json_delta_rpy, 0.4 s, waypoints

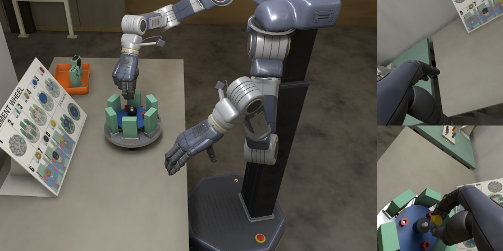R 455 -22 193, 0 0 -100, 42 91 0, 15, tips 16 32 124, 24 61 125, 7 61 125, -10 43 56, -22 42 51. L 341 420 274, 0 0 -100, -100 0 0, 96, tips 15 12 123, 21 -106 124, 4 -106 125, -13 -107 122, -28 -104 102. Base. Camera 527 1099 987, -19 -74 -64, -98 22 4

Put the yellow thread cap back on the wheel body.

{"right": {"position": {"x": 0.7, "y": 1.3, "z": -26.4}, "rotation": {"roll": -1.8, "pitch": -1.3, "yaw": 0.0}, "grip": 0.00, "thumb": {"thumb_x": 1.1, "thumb_y": 11.5, "thumb_z": -3.3}, "index": {"index_x": -1.0, "index_y": -5.7, "index_z": -1.8}, "middle": {"middle_x": -0.3, "middle_y": -5.7, "middle_z": -2.1}, "ring": {"ring_x": -0.2, "ring_y": 0.3, "ring_z": -0.3}, "little": {"little_x": 0.7, "little_y": -0.9, "little_z": 0.6}}, "left": {"position": {"x": 0.0, "y": 0.1, "z": 0.0}}}
